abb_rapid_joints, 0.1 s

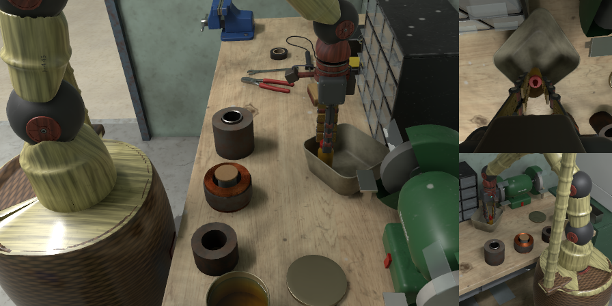R joints -19 13 32 93 0 42 21, 554 177 96, 1 0 -100, -4 -100 0, 28. Torso joints 254. Camera 446 -580 693, -12 76 -64, 99 9 -8
MoveAbsJ [-18.8,12.7,31.7,93.3,-0.3,41.5,21.2], vmax, fine, tool0;
g_MoveTo 28.0;
Set_torso [253.9];

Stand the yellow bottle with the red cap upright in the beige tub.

MoveAbsJ [-18.8,12.7,31.8,93.4,-0.3,41.4,21.2], vmax, fine, tool0;
g_MoveTo 39.1;
